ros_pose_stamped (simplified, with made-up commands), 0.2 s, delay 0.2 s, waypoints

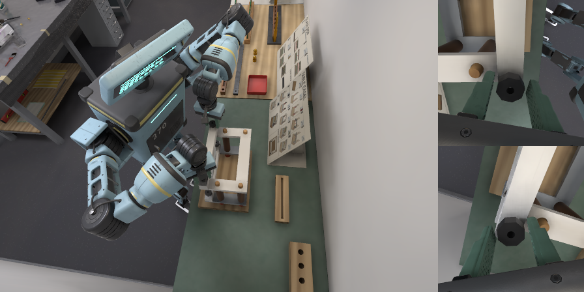R 406 -151 296, 0 0 -100, 57 82 0, 40. L 303 77 295, 0 0 -100, -98 -18 0, 40. Base. Camera 704 -377 1084, -34 40 -85, 85 52 -9
right_pose: {position: {x: 0.4061, y: -0.1508, z: 0.2963}, orientation: {x: 0.296, y: 0.955, z: 0.001, w: 0.000}}
right_gripper: {position: 0.0397}
left_pose: {position: {x: 0.3035, y: 0.0767, z: 0.2952}, orientation: {x: 0.769, y: -0.639, z: -0.002, w: 0.000}}
left_gripper: {position: 0.0399}
base: {forward: 0.0000, left: 0.0000, turn_left: 0.000}

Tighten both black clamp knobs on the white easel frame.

right_pose: {position: {x: 0.4067, y: -0.1509, z: 0.2959}, orientation: {x: 0.164, y: 0.986, z: 0.001, w: 0.000}}
right_gripper: {position: 0.0000}
left_pose: {position: {x: 0.3033, y: 0.0763, z: 0.2963}, orientation: {x: 0.848, y: -0.530, z: 0.000, w: -0.003}}
left_gripper: {position: 0.0000}
base: {forward: -0.0003, left: 0.0001, turn_left: 0.000}
